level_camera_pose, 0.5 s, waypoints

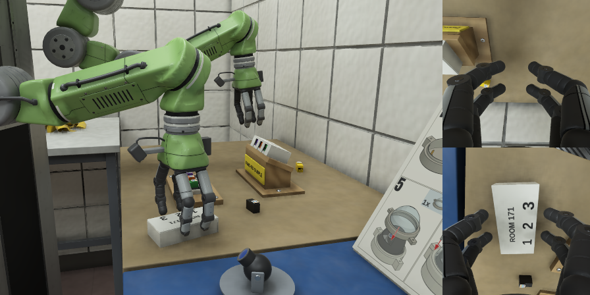R -65 268 596, -1 100 0, -53 0 85, 74, tips 18 -45 147, 18 45 146, -18 45 147, -18 -45 146. L 85 172 1040, 14 99 4, -26 0 96, 30, tips 18 23 146, 18 -23 147, -18 -23 147, -18 23 147. Base. Camera 303, 0 24 97, 100 -1 0
R484567399499600500447500585074t500500500i500500500m500500500r500500500 L521543510514599504474500596030t500500500i500500500m500500500r500500500 B500500500

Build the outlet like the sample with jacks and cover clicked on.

R484570399500600500447500585044t500513499i500486499m500486499r500514499 L521543510514599504473500596030r500501500
